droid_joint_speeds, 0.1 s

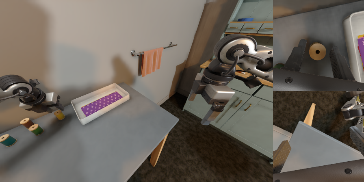R joints 83 70 -63 127 -80 107 -19, 330 -275 162, 0 0 -100, -97 23 0, 108. L joints 100 68 -108 103 -105 65 49, 501 359 63, 37 6 -93, 16 -99 0, 43. Torso joints 335. Base. Camera 126 -12 422, 79 -11 -60, -14 -99 0

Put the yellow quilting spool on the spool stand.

[0.00, 0.00, 0.00, 0.00, 0.00, 0.00, 0.00, 0.02, -0.03, -0.01, -0.01, -0.01, -0.02, -0.03, 0.01, 0.61, 0.000, 0.000, 0.000, 0.00]
